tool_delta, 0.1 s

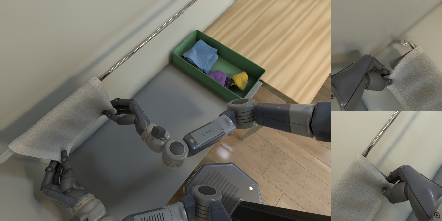R -190 490 210, -100 2 5, 5 1 100, 0, tips 17 44 121, 21 59 125, 4 58 124, -12 55 122, -27 57 109. L -303 496 79, -19 2 98, 98 -1 19, 0, tips 14 -38 125, 22 -52 126, 4 -50 126, -12 -47 122, -27 -49 109. Camera 775, -2 92 40, 100 3 0

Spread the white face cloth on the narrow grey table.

R501490486500494505501t500507497i500492498m500498499r500500500l500500500 L506509489497494495500t502478492i497511496m501506497r500500500l500499500
